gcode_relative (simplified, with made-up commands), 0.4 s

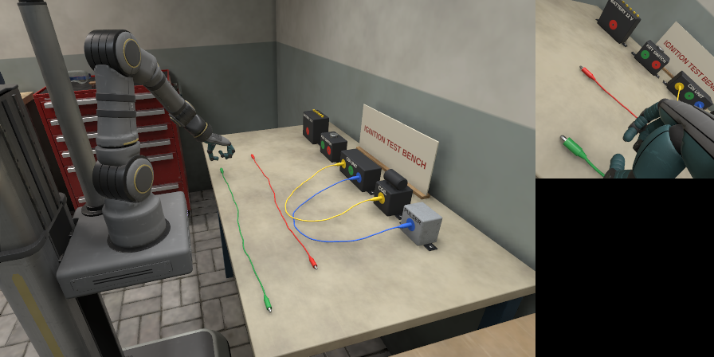R 311 300 63, -1 11 -99, 100 1 -1, 10, tips 14 23 90, 14 56 92, 5 36 62. Base. Camera 213 -725 535, 21 85 -47, 97 -26 -3

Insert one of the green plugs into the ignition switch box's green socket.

G91 G1 X-0.8 Y6.9 Z-15.4
